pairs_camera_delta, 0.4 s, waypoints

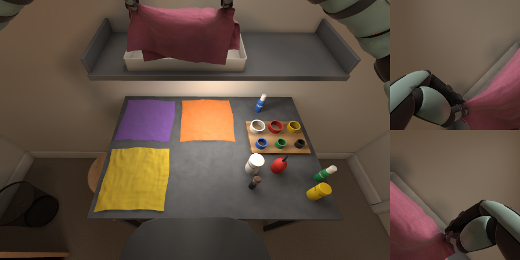R 65 -251 357, 0 25 97, 1 -97 25, 0, tips 16 40 102, 19 49 106, 7 43 105. L -125 -254 358, 0 25 97, 0 97 -25, 0, tips 16 -32 104, 19 -42 106, 4 -35 102. Base. Head 0 52. Camera 691, 0 -57 -82

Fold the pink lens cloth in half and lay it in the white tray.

R: position x=+0 y=-14 z=+10 rotation rx=-0.8 ry=-0.2 rz=+0.1 thumb thumb_x=+1 thumb_y=+20 thumb_z=-12 index index_x=-3 index_y=-23 index_z=-11 middle middle_x=-2 middle_y=-10 middle_z=-6 | L: position x=+1 y=-14 z=+10 rotation rx=-0.8 ry=+0.0 rz=-0.1 thumb thumb_x=+1 thumb_y=-25 thumb_z=-13 index index_x=-4 index_y=+23 index_z=-13 middle middle_x=+0 middle_y=+3 middle_z=-3 | base forward=+1 left=+1 turn_left=+0.0
